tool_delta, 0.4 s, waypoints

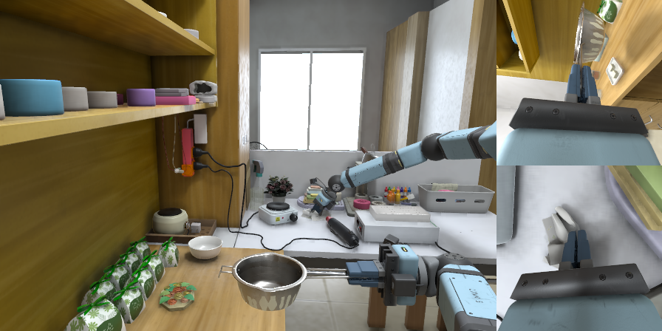R 308 517 1511, -42 84 36, 65 0 76, 2. L 193 320 587, -100 3 9, 3 100 0, 4. Camera 535, 0 20 98, 100 0 0

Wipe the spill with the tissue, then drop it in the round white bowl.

R514489512501499499498 L501500500500501499496
